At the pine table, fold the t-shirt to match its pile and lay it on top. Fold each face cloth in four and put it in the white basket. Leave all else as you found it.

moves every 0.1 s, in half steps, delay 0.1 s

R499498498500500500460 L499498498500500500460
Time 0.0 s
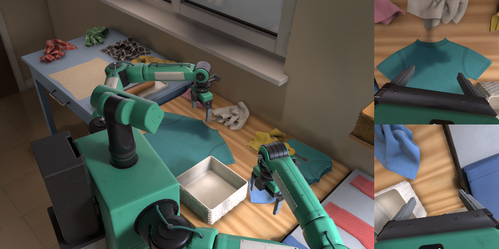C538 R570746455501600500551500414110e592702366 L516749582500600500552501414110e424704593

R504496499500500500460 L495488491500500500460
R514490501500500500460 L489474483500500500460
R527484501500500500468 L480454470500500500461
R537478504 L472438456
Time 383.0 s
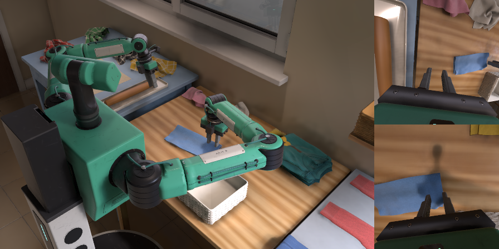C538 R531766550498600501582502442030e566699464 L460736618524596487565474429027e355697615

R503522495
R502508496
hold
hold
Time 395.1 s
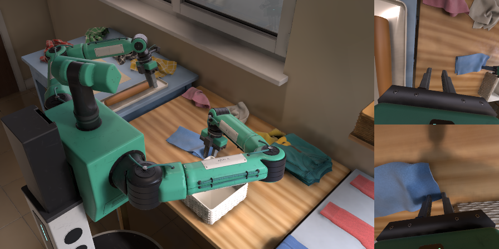C538 R526776538484598487573503432018e568706460 L460736618524596487566474429027e355697614

R500506497500500500491
R500506497500500500492
R500506497500500500495
hold
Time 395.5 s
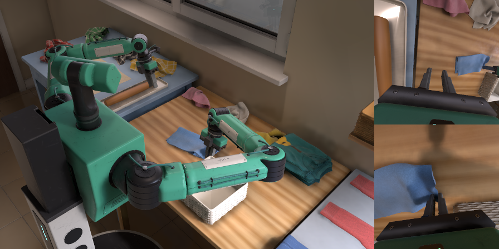C538 R525776538483598487573504432008e568706460 L460736618524596487566474429027e355697614

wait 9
R502502496
R502496496
R502486499
R500478500
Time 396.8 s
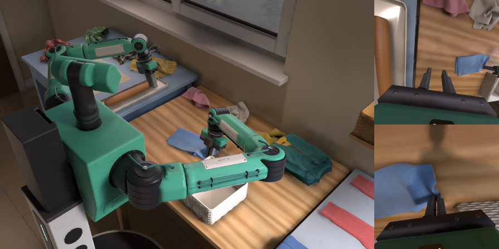C538 R526776538483598487573504432004e568706460 L460736618524596487566474429027e355697614

R500472503e498480510
R501470504
R502468509
R503468510
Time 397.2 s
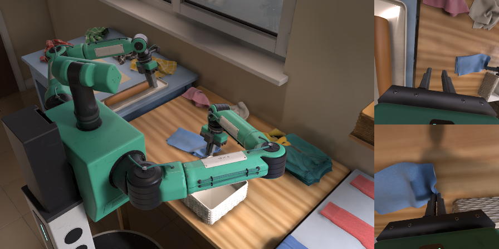C538 R526771539483598487573503432004e568703460 L460736618524596487566474429027e355697614

R506468513
R508468516
R511466520
R512466521
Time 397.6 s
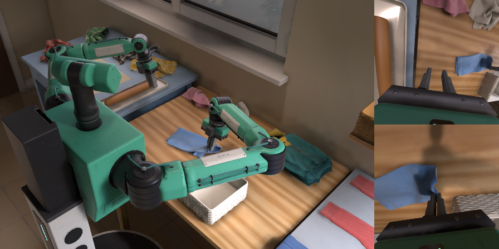C538 R527764542483598487573504432004e567700462 L460736618524596487566474429027e355697614

R511470520
R507478515
R503488507
hold
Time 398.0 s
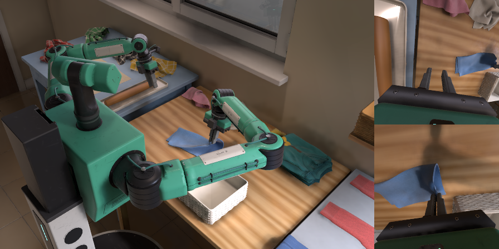C538 R529758546483598487573504432004e566697465 L460736618524596487566474429027e355697614

R500498497
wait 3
R495504494
R488510489501498502500
R482516481501496502500
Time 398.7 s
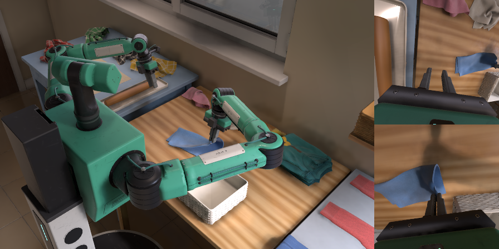C538 R529758547483598487573504432004e566697465 L460736618524596487566474429027e355697614

R480518478503496503500
R478520479503496503500
R482520484503496503500
R486520486503496503500
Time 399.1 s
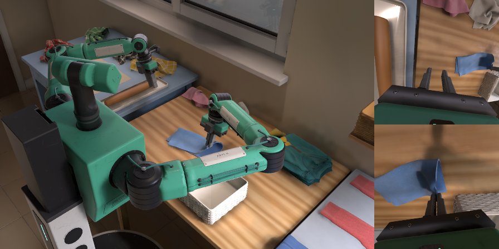C538 R525762543482598488575506434004e567700463 L460736618524596487566474429027e355697614

R491520486
R493520488501498502500
R494520489501498502500
R496520488503498503500
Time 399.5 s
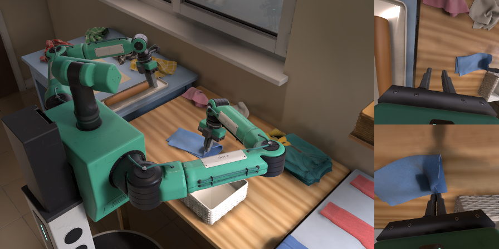C538 R523767541481598489576507435004e567702461 L460736618524596487566474429027e355697614

R497518487503498503500
R498518488
R500518490501498502500
R502514493
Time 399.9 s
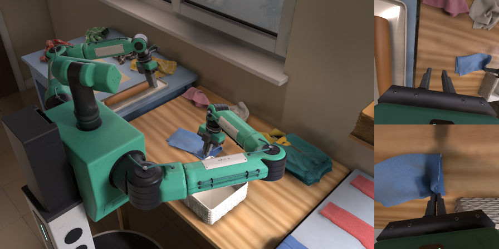C538 R522771539479597490576509436004e568705459 L460736618524596487566474429027e355697614

R503510495501498502500
R502506496
hold
hold
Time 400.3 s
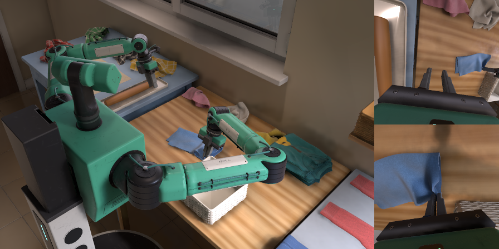C538 R523774538479597490577510437004e568707458 L460736618524596487566474429027e355697614

hold
L508504478500498503500
L517510455501496504500
L526518430502494506500
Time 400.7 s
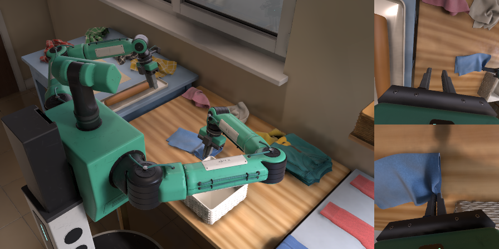C538 R522774538479597490577510437004e568707458 L461737615523596487566475430027e356697615

L532524415502492509500
L533528411502490509500
L533528414502490509500
L530528419502492509500e563494511
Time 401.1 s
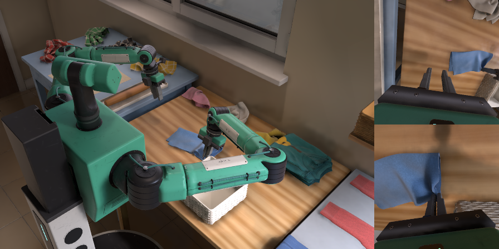C538 R523774538479597490577510437004e568707458 L468742599518598490572480434027e364697617

L529530422502492509500
L527530429502490509500
L525532433502490509500
L524532437502492509500
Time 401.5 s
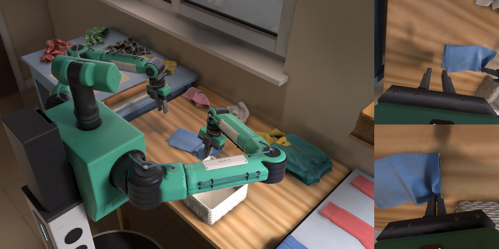C538 R522774538479597490577510437004e568707458 L474749583512599493578486439027e378697619

L521532444502492509500
L520532448502490506500
L519534451502490506500
L517536455503492503500
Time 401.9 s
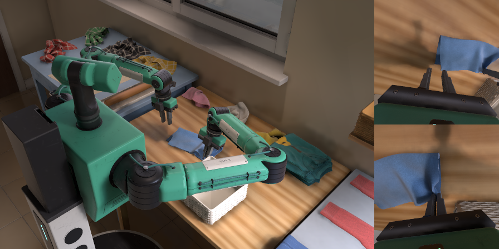C538 R523774538479597490577510437004e568707458 L479756572507600495582491444027e391699619

L517536458503492503500
R499498498 L515538462503490503500e552510491
Re500494503 L514536466504490505500e549510491
L510528477503494503500
